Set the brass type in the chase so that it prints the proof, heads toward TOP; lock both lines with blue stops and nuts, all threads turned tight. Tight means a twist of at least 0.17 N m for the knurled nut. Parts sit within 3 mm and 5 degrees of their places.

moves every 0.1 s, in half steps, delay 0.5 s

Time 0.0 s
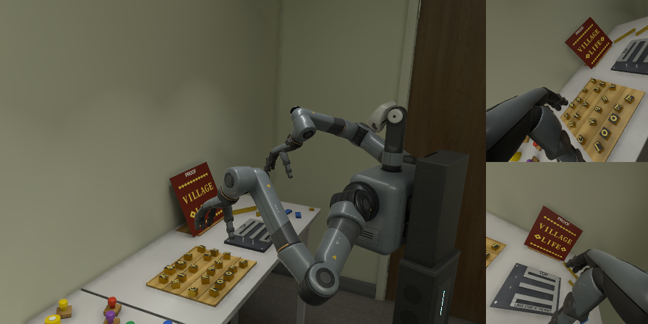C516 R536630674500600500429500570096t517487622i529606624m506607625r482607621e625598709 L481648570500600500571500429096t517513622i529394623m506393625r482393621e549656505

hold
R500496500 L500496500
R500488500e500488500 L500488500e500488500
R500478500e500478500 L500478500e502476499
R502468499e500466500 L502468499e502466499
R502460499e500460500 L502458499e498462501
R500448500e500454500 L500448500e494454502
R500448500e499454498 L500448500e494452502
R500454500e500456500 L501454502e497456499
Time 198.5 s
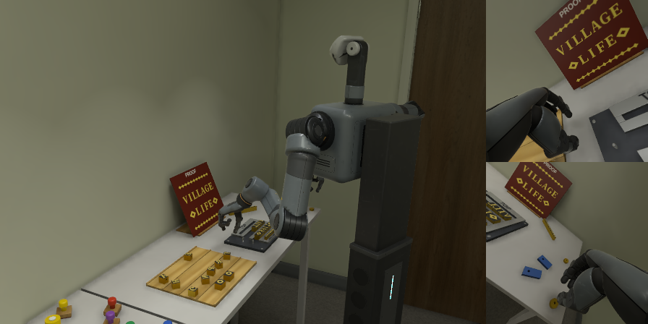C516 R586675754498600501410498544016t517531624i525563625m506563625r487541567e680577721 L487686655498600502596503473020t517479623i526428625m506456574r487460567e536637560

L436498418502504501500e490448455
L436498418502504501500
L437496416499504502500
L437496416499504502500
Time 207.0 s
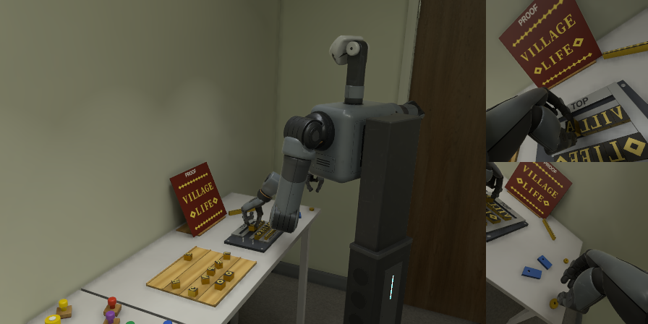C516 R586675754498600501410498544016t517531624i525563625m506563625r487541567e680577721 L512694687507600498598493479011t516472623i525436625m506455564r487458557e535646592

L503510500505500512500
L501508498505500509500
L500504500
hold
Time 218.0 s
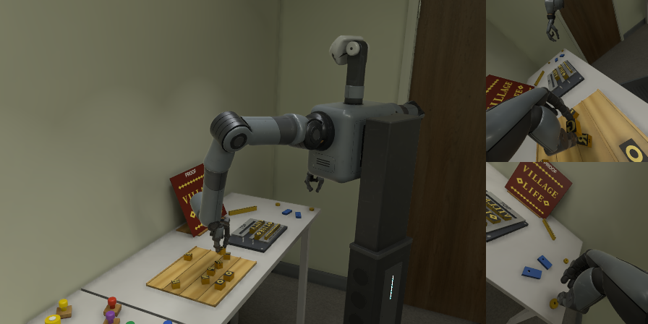C516 R586675754498600501410498544016t517531624i525563625m506563625r487541567e680577721 L483685617500600500466500406011t516473623i525436625m506455563r486457556e490565550

L533498588499432502500
L533500588499432502500
L535500589497434500500e560640587
L536500591498434499500e555622609
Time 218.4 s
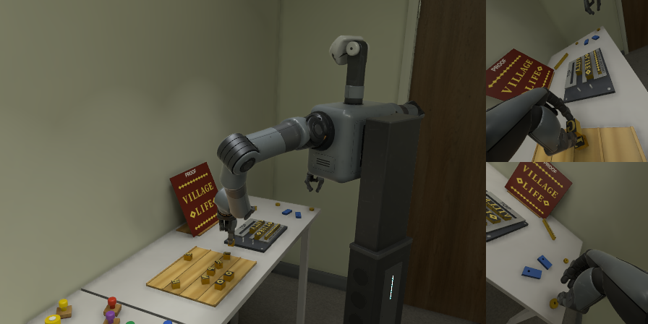C516 R586675754498600501410498544016t517531624i525563625m506563625r487541567e680577721 L491686635502600497512497401011t516473623i525436625m506455563r486457556e497583542

L538500589498434499500
L536504585498436499500
L534508581498440499500
L528516563498450499500
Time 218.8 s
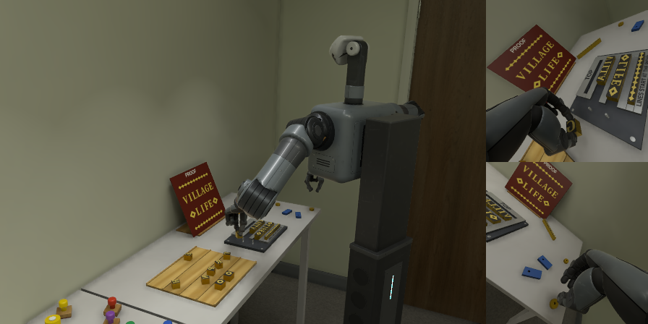C516 R586675754498600501410498544016t517531624i525563625m506563625r487541567e680577721 L498686653503600496558495419011t516473623i525436625m506455563r486457556e511617547

L519522537498468499500
L508522515500484500500
hold
L498502499
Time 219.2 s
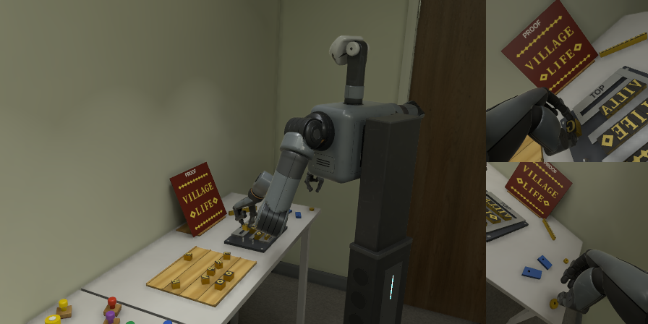C516 R586675754498600501410498544016t517531624i525563625m506563625r487541567e680577721 L505687672506600496590493456011t516473623i525436625m506455563r486457556e524639572

hold
hold
L500502500
L500506500501504498500
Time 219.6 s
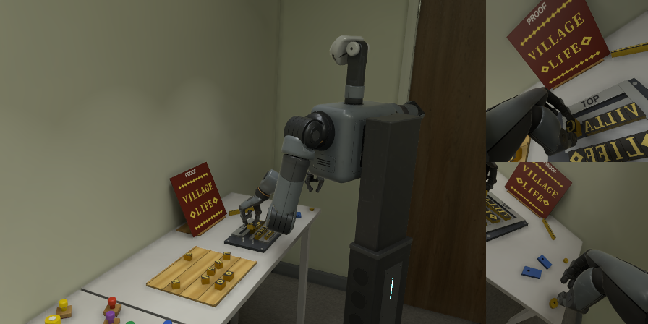C516 R586675754498600501410498544016t517531624i525563625m506563625r487541567e680577721 L510691681507600497598493481011t516473623i525436625m506455563r486457556e531645588

L500510500
L498510499
L500510500
L502510501
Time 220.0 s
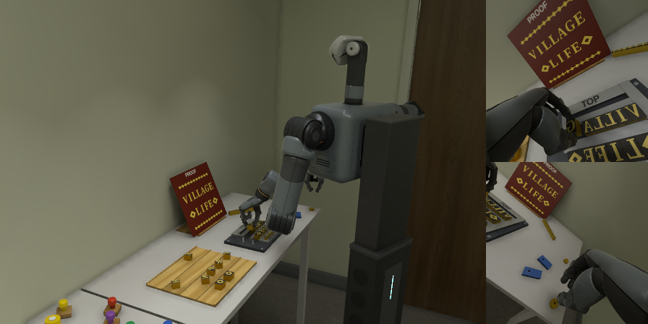C516 R586675754498600501410498544016t517531624i525563625m506563625r487541567e680577721 L510691681507600498598493482011t516473623i525436625m506455563r486457556e531645588

L502510501
L499508502
L497506503502502501500
L500508503503500505500
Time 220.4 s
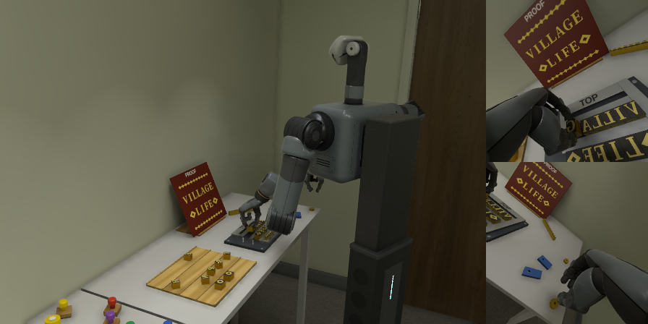C516 R586675754498600501410498544016t517531624i525563625m506563625r487541567e680577721 L510693681508600498598492480011t516473623i525436625m506455563r486457556e531645587

L504508501505500509500
L504510501505500512500e495498493
L504510498505500512500
L503506500505500507500
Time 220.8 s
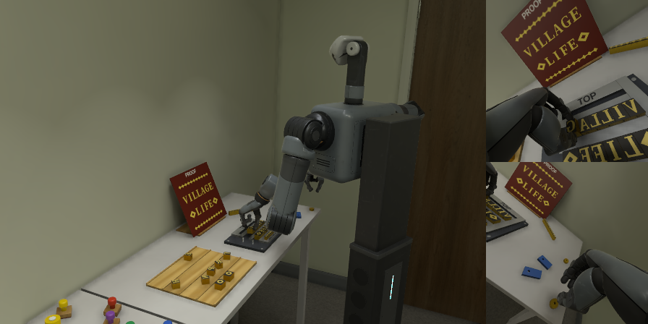C516 R586675754498600501410498544016t517531624i525563625m506563625r487541567e680577721 L510695682508600498598492480011t516473623i525436625m506455563r486457556e531645587

L502504501503500503500
hold
hold
L500500500
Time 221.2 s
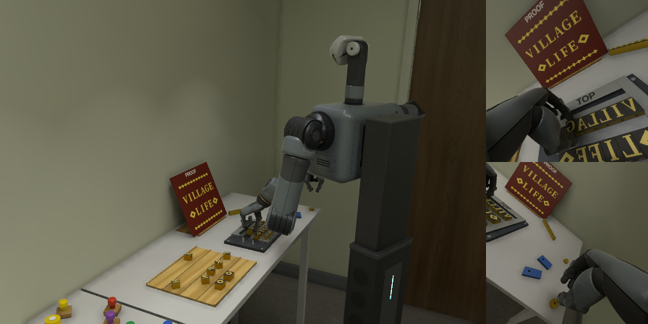C516 R586674754498600501410498544016t517531624i525563625m506563625r487541567e680577721 L510697682501600501598499479011t516473623i525437625m506455563r486457556e531645586

hold
hold
hold
hold
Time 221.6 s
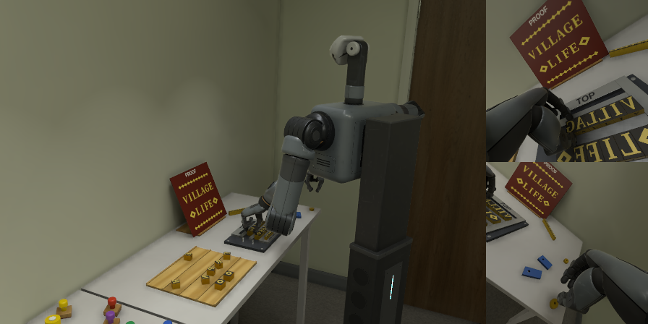C516 R586674754498600501410498544016t517531624i525563625m506563625r487541567e680577721 L510698682498600503598503479011t516473623i525437625m506455563r486457556e531644585

hold
Lt504490498
hold
Lt503492499i499508498
Lt501497499i500503499
Lt499500500i500499500
Lt500501500i500499500
Lt500502500i500498500
Lt500503500i500498500
Li500498500
hold
Lt501502500
Lt501502500
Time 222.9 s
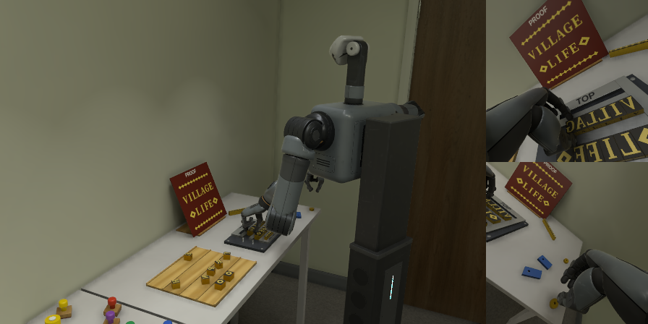C516 R586675754498600501410498544016t517531624i525563625m506563625r487541567e680577721 L510698682498600503598502479013t516474623i525435625m506455563r486457556e531644585

Lt501503500
Lt500503500
hold
L501498498
L500488500
L498474499
L486456486t500501501i500499500m500500502r500501502
L470446470499498502500i500496500m500501506r500501505
L450458453499496502500m500500506r500502506
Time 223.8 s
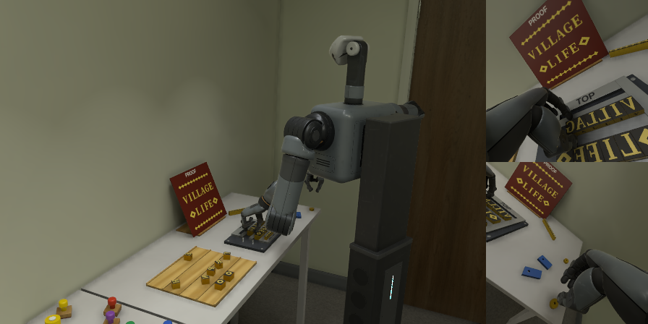C516 R586675754498600501410498544016t517531624i525563625m506563625r487541567e680577721 L510698682498600503598502479016t516476623i525433625m506455563r486457556e531644585

L435478440500494500500m500500506r500502506e478482448
L426492433498494499500m500500506r500501505e476478441
L426494433500494500500r500500504e479476441
L426496433499494502500m500501504e482474443
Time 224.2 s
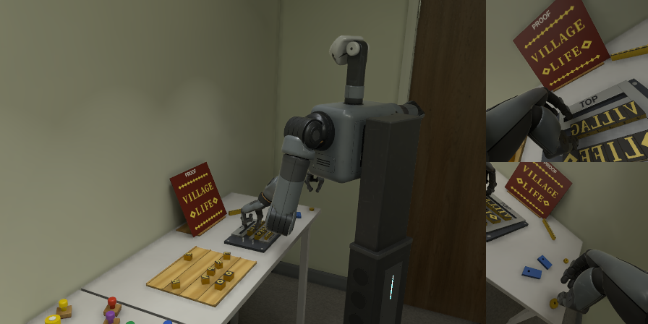C516 R586675754498600501410498544016t517531624i525563625m506563625r487541567e680577721 L509692681498600503598502479019t516479623i525433625m506455563r486458557e531644584

L427496431499494502500e485470446
L427496431m500500501e487468447
L427498431500496500500e489468451
L426498433499494502500e489468457
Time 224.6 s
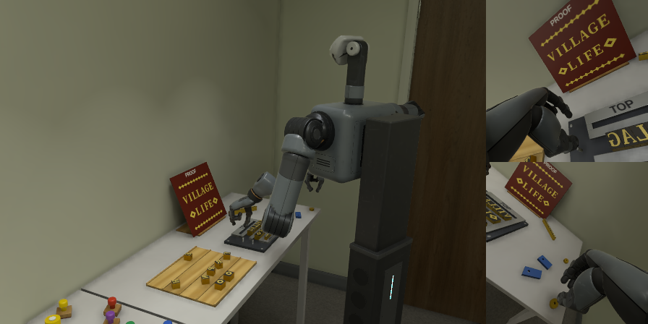C516 R586675754498600501410498544016t517531624i525563625m506563625r487541567e680577721 L496686669498600502598502483020t516479624i526429625m506456571r487460564e527641573

L426496433499494502500e489468460
L427496431499494502500e491468461
L429498432499494502500e490470465
L433502436500494500500e490472471
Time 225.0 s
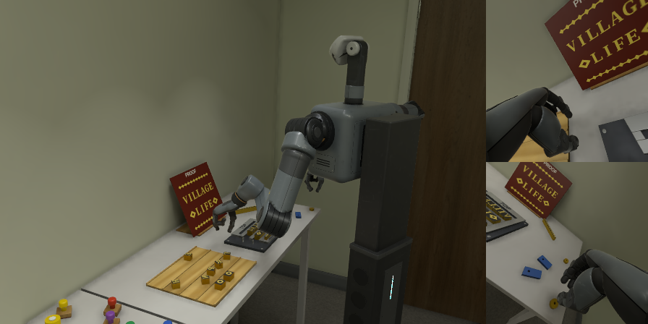C516 R586675754498600501410498544016t517531624i525563625m506563625r487541567e680577721 L480686654498600502599503486020t516479624i526429625m506456575r487460566e523634561

L440506444500496500500
L457512461
L478518479499498502500
L491514492t501501500
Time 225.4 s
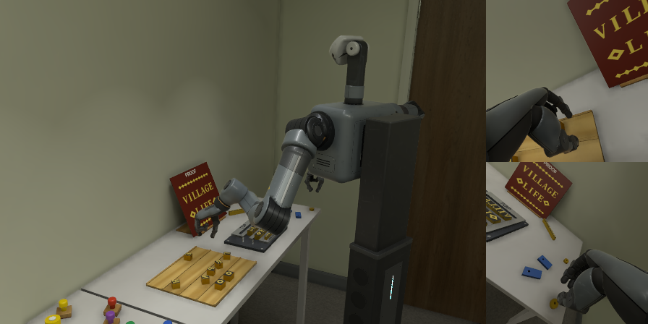C516 R586675754498600501410498544016t517531624i525563625m506563625r487541567e680577721 L464685639497600501600503491020t516479624i526429625m506456575r487460566e521627552

hold
hold
hold
L500514500
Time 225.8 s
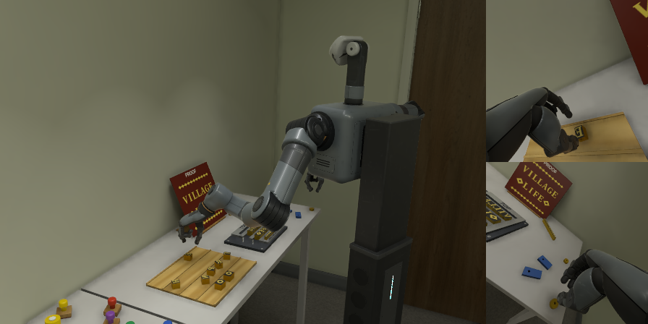C516 R586675754498600501410498544016t517531624i525563625m506563625r487541567e680577721 L452687628498600501600502493020t516479624i526429625m506456575r487460566e520623547

L499530502
L499538504502502501500
L500538503
L500532500
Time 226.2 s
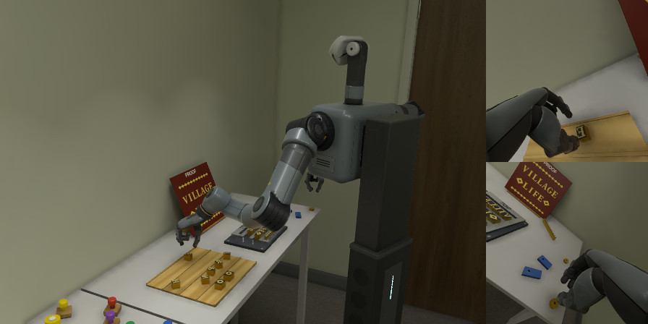C516 R586675754498600501410498544016t517531624i525563625m506563625r487541567e680577721 L451688627497600500600503494021t517479624i526429625m506456575r487460566e520623547

L500522500
L500510500
L500504500
L500500500
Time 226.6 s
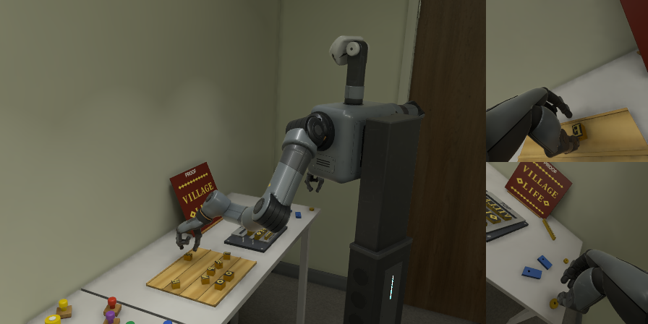C516 R586675754498600501410498544016t517531624i525563625m506563625r487541567e680577721 L450694627497600501600503494021t517479624i526429625m506456575r487460566e521625549

Lt500494500i500506500
hold
Lt500494500i500506500
Lt500495500i500506500
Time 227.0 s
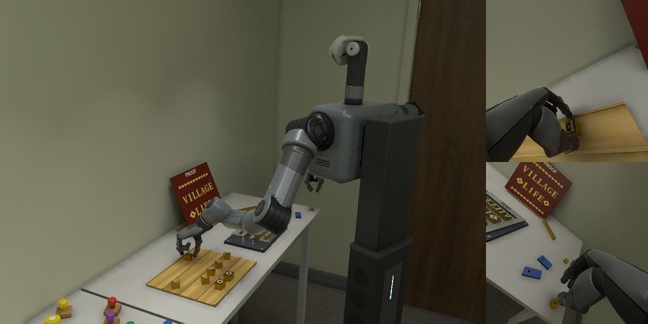C516 R586675754498600501410498544016t517531624i525563625m506563625r487541567e680577721 L451699627496600501600504493021t517479624i526429625m506456575r487460566e521627550

Lt500500499i500506500
Lt500497499i500504499
Lt500493498i499507497m500500498r500500498
Lt501487497i499509496m500500497r500500497
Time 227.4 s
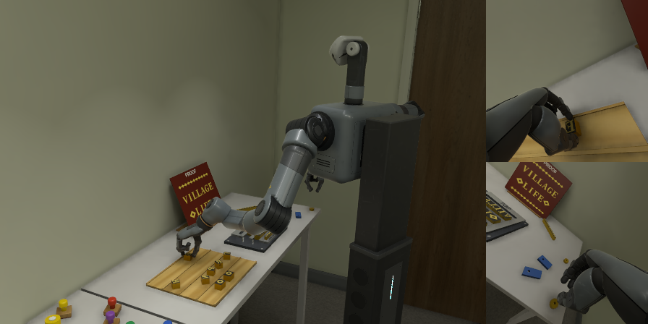C516 R586675754498600501410498544016t517531624i525563625m506563625r487541567e680577721 L451699627496600501600504493014t517475624i525434625m506456575r487460566e521627550

hold
Lm500500497r500500497
Lm500500497r500500497
Lt503489498i499510497m500500497
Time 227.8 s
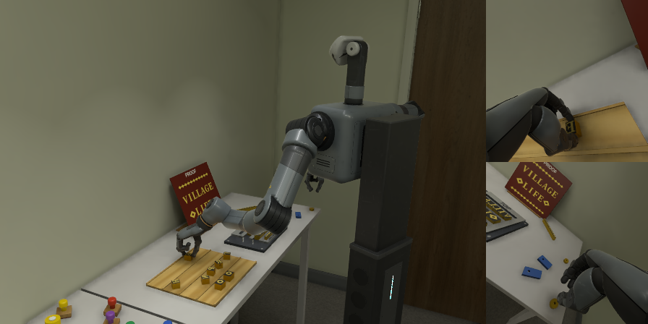C516 R586675754498600501410498544016t517531624i525563625m506563625r487541567e680577721 L450699627496600501600504493013t517475624i525437625m506456575r487460566e521627550

Lm500500497r500500497
L500492500
L500480500m500500497r500499497e492488494
L503464503500502500500
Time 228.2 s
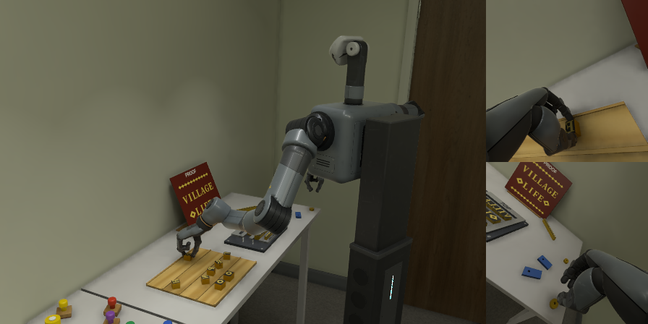C516 R586675754498600501410498544016t517531624i525563625m506563625r487541567e680577721 L450699627496600501600504493011t516473623i525437625m506456571r487459563e521627550

L508444506500502497500m500500497r500499498
L525442521500502497500
L547454540498502496500
L566476558498504496500m500499498r500499499e499518520
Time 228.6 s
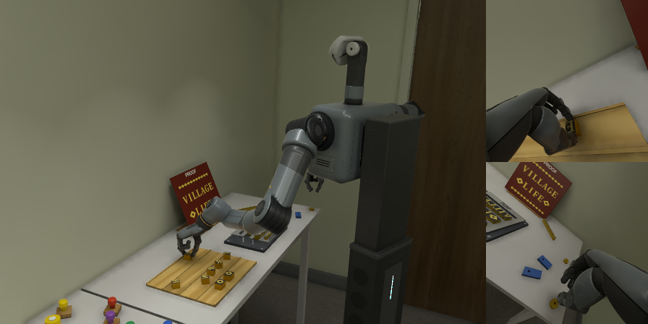C516 R586675754498600501410498544016t517531624i525563625m506563625r487541567e680577721 L450698627496600501600504493010t516473623i525436625m506456568r487459559e521626550

L572490566498504496500e498526530
L574500567498504496500e503532537
L572502566498504496500e507532542
L575502566498504496500e507532545
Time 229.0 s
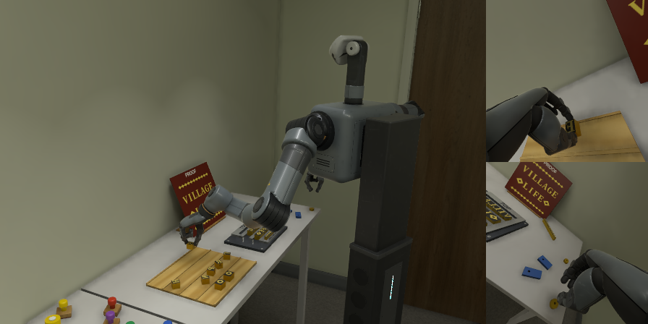C516 R586675754498600501410498544016t517531624i525563625m506563625r487541567e680577721 L454687630498600501600502492010t516473624i525436625m506456565r487458557e520623548

L575502566498504496500
L575502566498506496500
L574502567498506496500
L574502567500504494500
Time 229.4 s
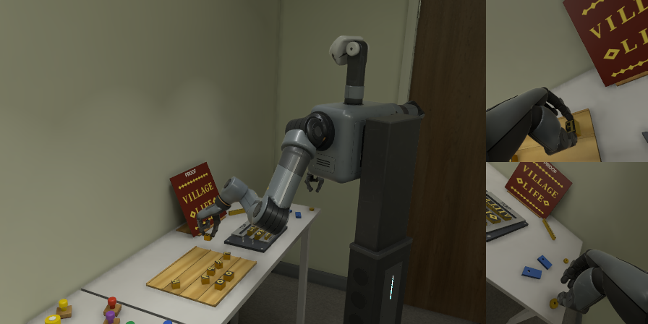C516 R586675754498600501410498544016t517531624i525563625m506563625r487541567e680577721 L470685644501600500599499489011t516473624i525436625m506455563r486457556e520629554

L575502566500504494500e512526560
L571506562498504496500e511520559
L565512557500504497500e515518554
L548520543e513512540
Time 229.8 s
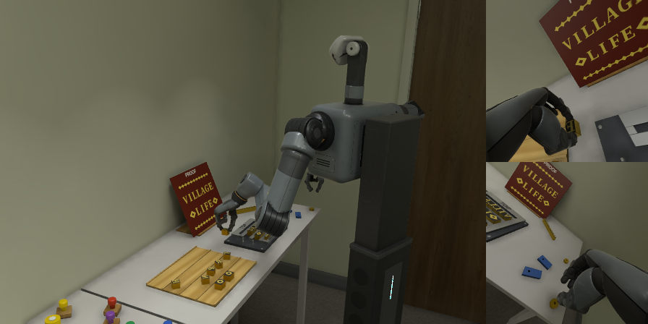C516 R586675754498600501410498544016t517531624i525563625m506563625r487541567e680577721 L486686658503600498599497485011t516473624i525436625m506455563r486457556e522636565

L526524522500502497500
L509520508
L502510501
hold
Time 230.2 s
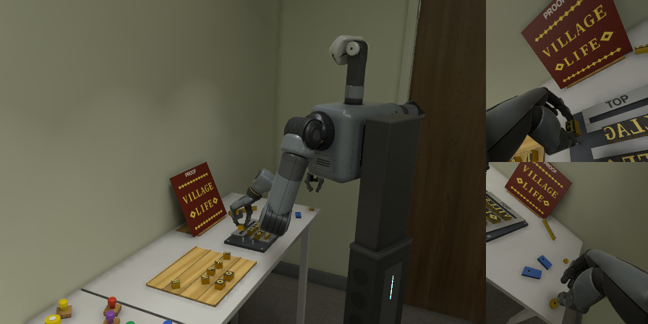C516 R586675754498600501410498544016t517531624i525563625m506563625r487541567e680577721 L502687672506600497598494483011t516473624i525436625m506455563r486457556e525642578

hold
hold
L500502500500502500500
L501506498500504500500
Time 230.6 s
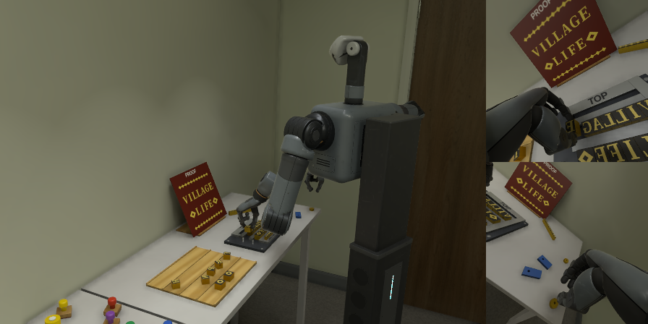C516 R586675754498600501410498544016t517531624i525563625m506563625r487541567e680577721 L507691677507600497598493482011t516473624i525436625m506455563r486457556e527643583

L501508498500504500500
L500510500
L500510500
L502510501
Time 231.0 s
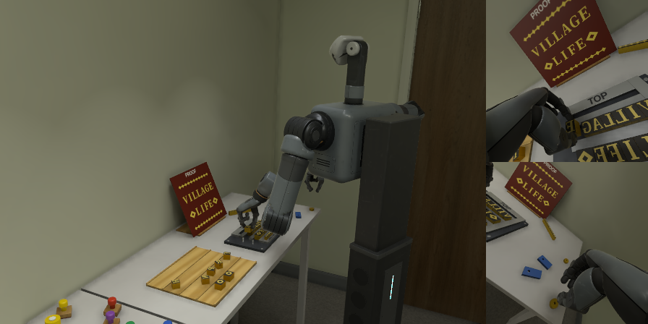C516 R586675754498600501410498544016t517531624i525563625m506563625r487541567e680577721 L507691677507600497598492481011t516473624i525436625m506455563r486457556e528643583

L502510501
L499508502
L497506503502500501500
L500508503503500505500
